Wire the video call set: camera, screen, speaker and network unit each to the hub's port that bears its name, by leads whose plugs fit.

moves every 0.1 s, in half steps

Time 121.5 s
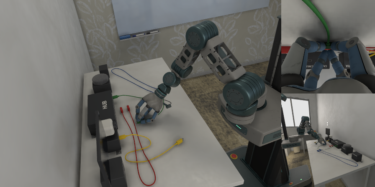C535 R473691461431569479474449418009t500479655i521500655m500507657r491500657e548587457

Rt500528482i459500468m500457458r544500459
R500504500t500531479i455500463m500454452r547500453
Rt500532479i454500461m500453450r548500450
hold
Rt500531479
hold
Rt500524486i462500472m500489492r509500494
Rm500506501r498500500
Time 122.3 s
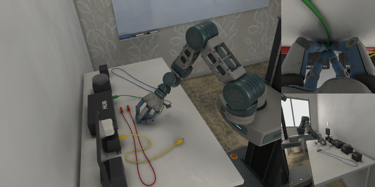C535 R473691461431569479474449418008t500480655i521500655m500506657r490500657e548587457

hold
hold
hold
hold
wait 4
R500494500
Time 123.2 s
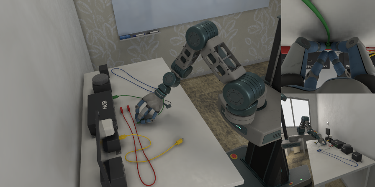C535 R473691461431569479474449418014t500479655i521500655m500512658r488500658e548587457

R500482500
R500464500
R500456500
R500470500
hold
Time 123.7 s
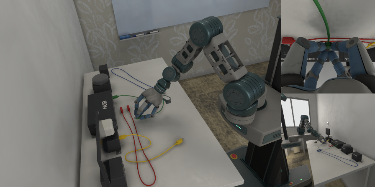C535 R473683461431569479474449418014t500479655i521500655m500512658r488500658e551582454

hold
hold
R492474510
R480450526500502500500
R470434550
R466432573500502498500
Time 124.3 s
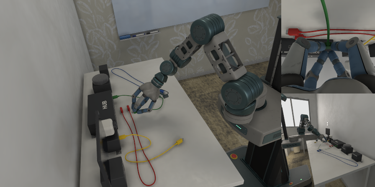C535 R469675466431569479473449418014t500479655i521500655m500512658r488500658e552579453

R464444594
R464462606500504500500
R466478614
R468486616500504502500
R470490617500504502500
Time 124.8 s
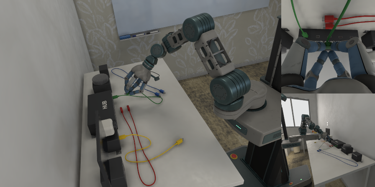C535 R460665494431570481471449419014t500479655i521500655m500512658r488500658e546582467

R470494617500504500500e469540579
R470500617500504500500
R472504617500504502500
R475508618500504502500
R475512618500504502500
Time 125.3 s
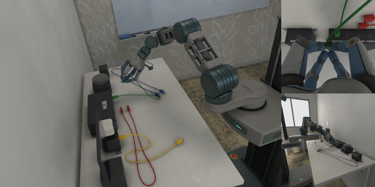C535 R453665526431570483468449420014t500479655i521500655m500512658r488500658e538593491

R470518615500504502500
R465522610500504502500
R456522585
R449520558
R451514523
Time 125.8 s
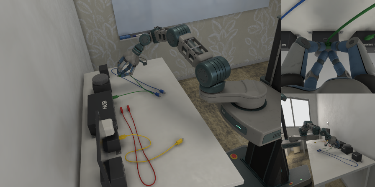C535 R443670551430570484467449421014t500479655i521500655m500512658r488500658e532608515

R460508503
R477502494
hold
hold
hold
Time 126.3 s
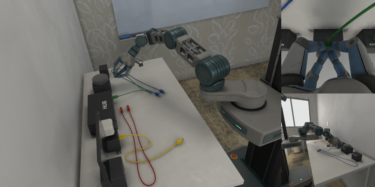C535 R437672551430570485467449421014t500479655i521500655m500512658r488500658e529610516

R496512499500502500500
R493524497
R489534496
R485538497498502500500
R483534497
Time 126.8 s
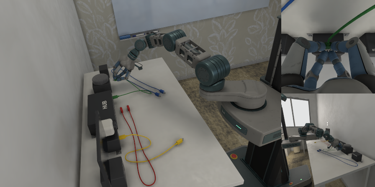C535 R435678551430569485466449421014t500479655i521500655m500512658r488500658e527614516

R483524497
R487512498
R492506499
hold
hold
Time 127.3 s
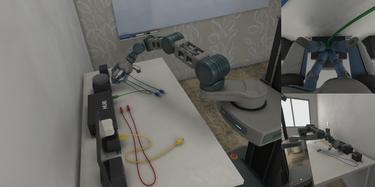C535 R432682550429569485465448422014t500479655i521500655m500512658r488500658e526617517

hold
R497500496500500498500
R493502495
R489502496
R489500498
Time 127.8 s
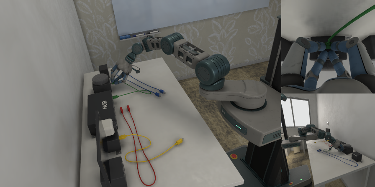C535 R430682549430570485465448422014t500479655i521500655m500512658r488500658e525617516

R489500498
R491502496498498502500
R489504494
R489502494
R491500494500500502500
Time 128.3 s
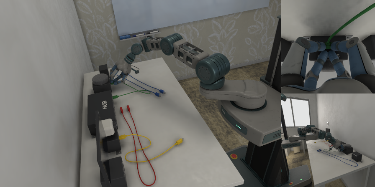C535 R429682549430570484465448422014t500480655i521500655m500512658r488500658e524619518

R491500494
hold
hold
R493502495498500511500
R495502497497500517500
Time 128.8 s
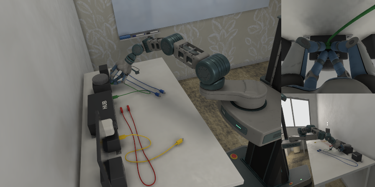C535 R429683549427566484467446423014t500480655i521500655m500512658r488500658e525619517

R497502496495498519500
R497502494497498519500
R491502494498500513500
R484500489499500506500
R477500484
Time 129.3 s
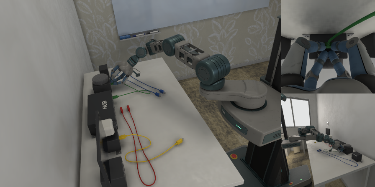C535 R429683549421559483473441424014t500479655i521500655m500512658r488500658e527621518

R470502481
R470500479i469500480
R468502479i475500485m500501501r499500501
Rm500502502r498500502
R469502477m500504503r497500503
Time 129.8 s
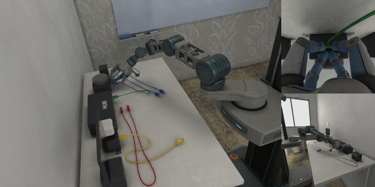C535 R429683549421559484472441424011t500480655i522500655m500510657r490500657e526621518

Rm500505504r495500504
Ri478500488m500507504r494500504
hold
hold
Rt500489500i510500499m500503501r497500500
Rt500484499i509500498m500505501r495500500
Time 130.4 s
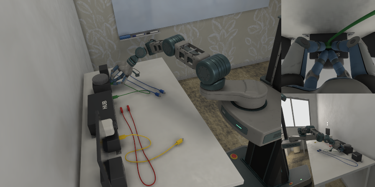C535 R429682549421559484472441424014t500477654i525500655m500510656r490500656e526621518

Rt500481499i509500498m500507502r493500501
R469502477t500490500i509500499m500509503r492500503
R472502479t500504501i503500501m500511506r490500506
Rt500510501i499500502m500508505r494500505
hold
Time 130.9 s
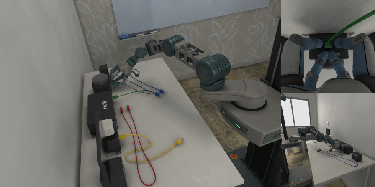C535 R428683549421559484472441424022t500468655i533500654m500510655r490500655e526621518

hold
hold
hold
R486498488
R500494498
R510490500e507500503
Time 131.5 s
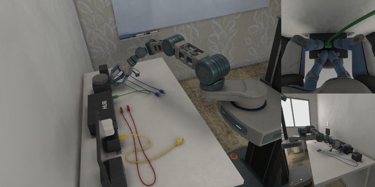C535 R429682549421558483473441424019t500473655i531500655m500511657r489500657e526621519

R518488501t500501500m500501502r498500501
R517494503
R509498506t500502500m500496499r502500499
R503500506t500500501m500498499r502500499
R500500502t500498502i500500501m500499499
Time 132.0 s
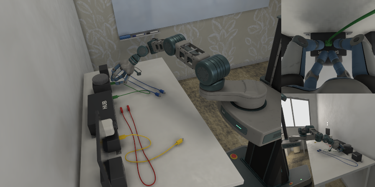C535 R432681550421558483474441424020t500473655i531500655m500512658r487500658e528620518

Rt500497502i500500502m500504499r497500500
R500500498t500497502r497500500
Rt500498501i499500501
R499500496m500501500
hold
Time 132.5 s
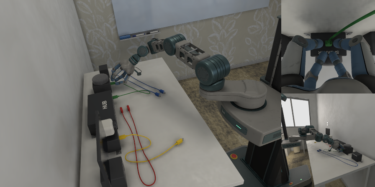C535 R432681550420558483474441424027t500470657i530500657m500516658r485500658e528620519

R498498498
hold
R500500500
hold
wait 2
R506500497503500491500
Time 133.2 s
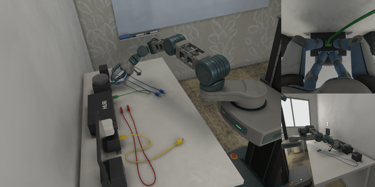C535 R432681550421559483473441424027t500470657i530500657m500516658r484500658e528620518

R511502496505498483500
R513504496507498481500
R516504499507498482500
R521508504504500487500
R524510512
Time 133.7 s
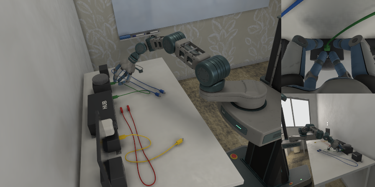C535 R437683550430570485466449421027t500470657i530500657m500516658r484500658e527616515

R518520509
R507524503
R497518496
R491508494
R484502491
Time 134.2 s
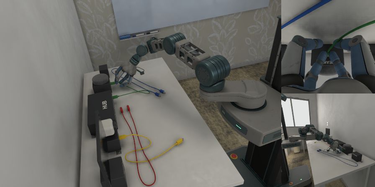C535 R437687550430570485466449421027t500470657i530500657m500516658r484500658e528618516

R480500489
R474500489r498500500
R469500487r495500501
R469502487m500499499r493500502
R469504487500498502500m500499500r491500504
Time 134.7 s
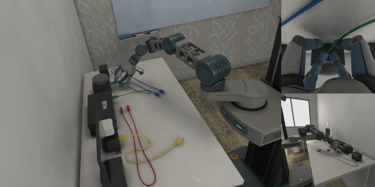C535 R436686550431570485465449421027t500470657i530500657m500516657r486500655e527618517

Rr489500505
R471502485
hold
hold
R487484486t500503500i497500500m500512500r485500502
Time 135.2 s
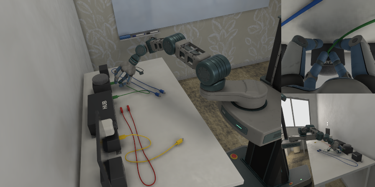C535 R436686550430570485466449421027t500470657i530500657m500516657r486500655e527618517

R505462485502500502500m500514500r483500502
R522430478502512502500m500514500r480500503
R545410480500528500500m500505500r492500501
R557418469500542500500m500500501r500500501
R561444456500552498500m500498501r504500500
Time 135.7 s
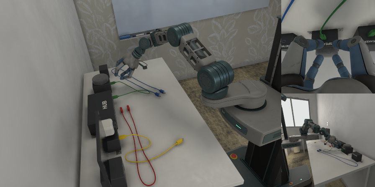C535 R445668544428569501450449430037t500473658i527500657m500529657r470500658e532600499

R559466443500556498500
R550478438500556498500e535440357
R539490434500556498500
R528496430502556498500
R519500427502558498500
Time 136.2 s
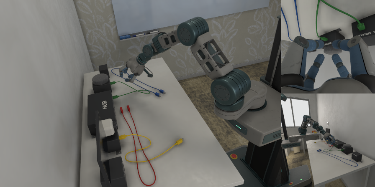C535 R455664530436569532424449460036t500473658i527500657m500528658r473500658e541584464

R513502426502558498500
R507504424502556498500
R505506424502556498500
R502510422500558498500
R499512417500558500500
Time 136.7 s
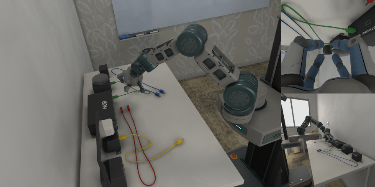C535 R458666509464570561414450507036t500473658i527500657m500527658r473500658e536584440

R496520409502558500500
R493528406502556498500
R489542415502542500500
R488550435502528500500
R494548465
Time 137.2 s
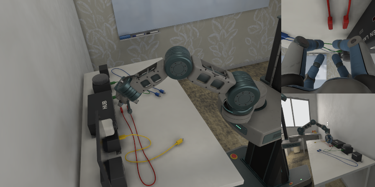C535 R457676489488570571422449537036t500473658i527500657m500527658r473500658e521597425

R496538487
R500522498500502500500
hold
hold
hold
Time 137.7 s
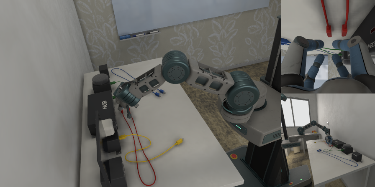C535 R457680488489570571422450538036t500473658i527500657m500527658r473500658e518600424

R498504500500496500500t500506500i495500501m500493500r506500500
R496508501500494500500t500502500i499500500m500497499r502500499
R494510501500492500500t500505498i494500498m500492497r507500497
R494510501500492500500t500505500i495500500m500494500r505500500
R494510499500492500500m500496501r503500501
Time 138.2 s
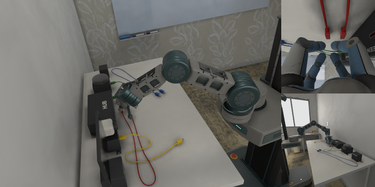C535 R455681488486569571421450534023t500478657i522500656m500520656r479500656e519600424

R494510499500492500500m500498501r502500501e508508499
R496510499498494500500t500503500i496500500m500497500r504500500e506504501
R496508499498494502500t500503499i496500499m500496499r504500499e508502501
R498508500500492502500t500506497i492500496m500491496r508500496e506500501
R500510500500492500500t500501499i498500499m500498499r501500499e505496503
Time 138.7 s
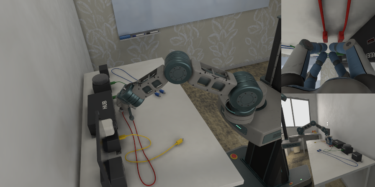C535 R454684488481570569419449529012t500484656i516500656m500515656r484500656e520601424

R500510500t500503499i495500498m500496498r504500498
R500510502t500504498i493500497m500494497r506500497
R507508503t500505498i492500496m500492496r508500497
R513504504t500497502i504500503m500505503r496500503
R515502505t500497501i502500501m500502501r497500501
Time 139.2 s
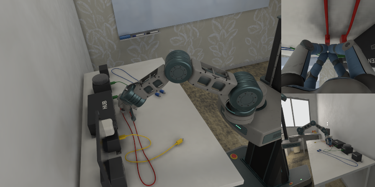C535 R456686488480570569418449527007t500486656i513500655m500513656r487500655e521601425

R515502503t500499501i501500501m500500501r498500501
R517506505t500498501i503500501m500503501r498500501
R517508505i503500502r498500502
R517510505
R515510503i505500503
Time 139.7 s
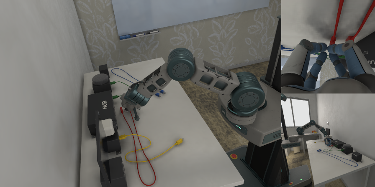C535 R460687489479570569418449527013t500484657i510500654m500516657r484500657e523599425

R509506503i508500504
R500498502i510500505
Ri511500505
Ri511500505
Ri511500504
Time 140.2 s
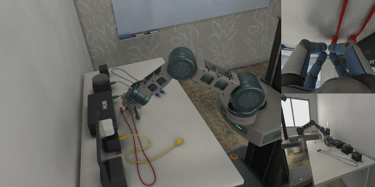C535 R461687490479570569418449527014t500484657i513500656m500516657r483500657e524599426

R500504500i511500504
Ri511500504
Ri511500504
Ri511500505
R495502497i512500505
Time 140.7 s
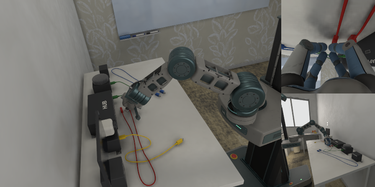C535 R461686490479570569419449527014t500484657i515500657m500516657r483500657e524598426

R489496496
R482490493
R478488492
R476490492
R479496494i502500500
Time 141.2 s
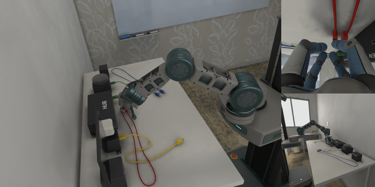C535 R456684488480570569418450527014t500484657i525500661m500516657r483500657e522599425

R483502495i494500497
R491510497i492500497
R498512500i492500497
R500512500
R502508502i498500499
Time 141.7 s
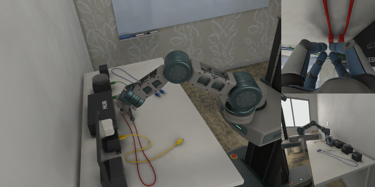C535 R454686488480570569418449527014t500484657i515500657m500516657r483500657e520601425

R509504504
R515504505
R517504505i502500501
R517508503
R517510505i504500502
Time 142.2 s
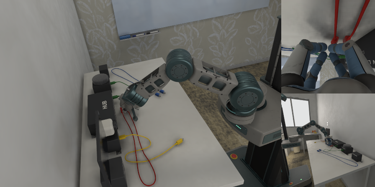C535 R458687489480570569418449527014t500484657i513500656m500516657r483500657e522600425

R515510503i505500503
R511506504i506500503
R505506503503500491500i506500503
R496504499508500478500i507500503
R489502498510500468500
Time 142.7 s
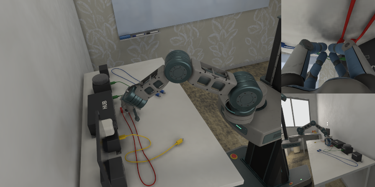C535 R460688489484569570415454526014t500484657i513500656m500516657r483500657e520601425

R489502498511500461500i508500503
R493504497509500470500i510500504
R496506499505500485500
Ri512500505
Ri513500505
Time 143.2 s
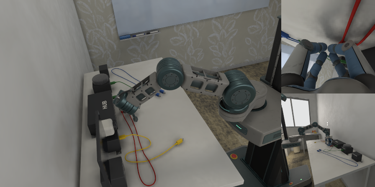C535 R459688489498567574408470524014t500484657i512500656m500516657r483500657e512607424

Ri514500505
R498508498t500504500i501500503m500496500r505500500
R498510498i499500502
R498512498498500502500t500504500i499500502m500496500r505500500
R500508500498500511500t500505500i499500502m500495500r505500500
R502502502496500521500t500505500i497500501m500495500r505500500
